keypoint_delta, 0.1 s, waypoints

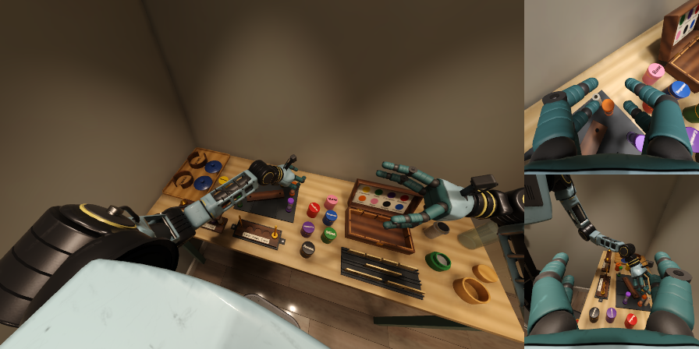R 283 338 217, -97 12 22, 20 -15 97, 112, tips 19 -66 131, 19 66 131, -19 66 131, -19 -66 131. L 145 591 467, 67 62 41, 53 0 -85, 35, tips 19 25 131, 19 -26 131, -19 -26 131, -19 26 131. Base. Camera 748, 0 78 63, 100 0 0

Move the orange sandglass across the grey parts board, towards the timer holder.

R499500500501500499500499499 L505507509497499506501499499t500500501i500500500m500500500r500500500
